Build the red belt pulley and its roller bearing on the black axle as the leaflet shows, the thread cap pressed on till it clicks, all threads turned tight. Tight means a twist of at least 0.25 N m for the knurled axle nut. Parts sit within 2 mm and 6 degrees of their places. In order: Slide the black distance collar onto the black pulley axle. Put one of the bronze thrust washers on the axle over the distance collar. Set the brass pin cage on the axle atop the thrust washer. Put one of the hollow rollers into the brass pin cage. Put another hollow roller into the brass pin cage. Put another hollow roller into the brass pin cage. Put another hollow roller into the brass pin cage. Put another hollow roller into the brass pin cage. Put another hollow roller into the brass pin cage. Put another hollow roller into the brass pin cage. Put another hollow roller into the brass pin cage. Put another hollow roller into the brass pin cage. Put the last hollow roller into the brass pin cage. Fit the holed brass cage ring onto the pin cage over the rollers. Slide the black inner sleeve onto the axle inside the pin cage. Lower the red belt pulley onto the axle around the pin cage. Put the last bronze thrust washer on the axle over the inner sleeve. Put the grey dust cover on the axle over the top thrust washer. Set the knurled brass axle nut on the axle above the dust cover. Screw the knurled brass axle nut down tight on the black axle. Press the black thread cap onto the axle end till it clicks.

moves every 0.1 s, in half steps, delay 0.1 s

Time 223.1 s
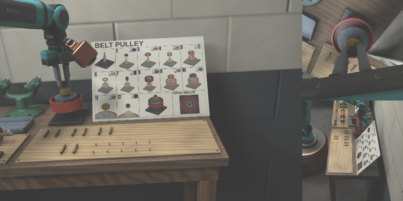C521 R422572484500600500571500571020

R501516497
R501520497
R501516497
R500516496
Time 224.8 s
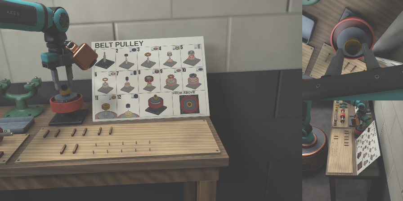C521 R422574484500600500571500571040

R499494498
R499472498
R500448496
R500426491
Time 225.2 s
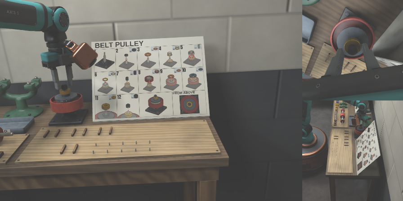C521 R422572484500600500571500571040

R501414479
R502404459
R503402438
R502410432
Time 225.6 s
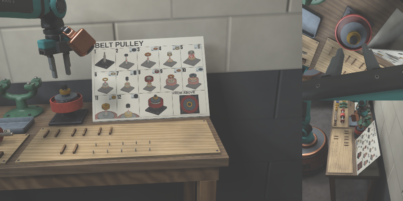C521 R422561482500600500571500571040

R501430439
R501456462
R501478479
hold
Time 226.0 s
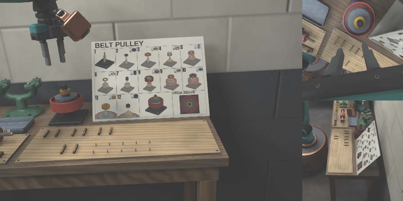C521 R422548472500600500571500571040

hold
hold
hold
hold
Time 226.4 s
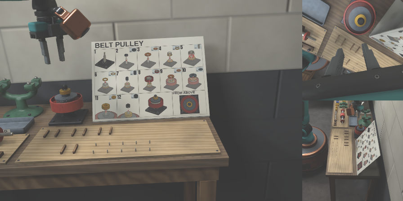C521 R423548471500600500571500571040

hold
hold
hold
hold
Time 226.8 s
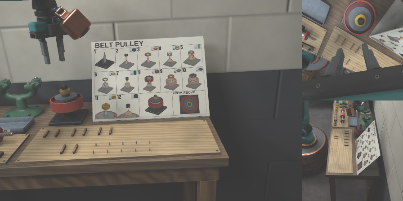C521 R423548471500600500571500571040

done
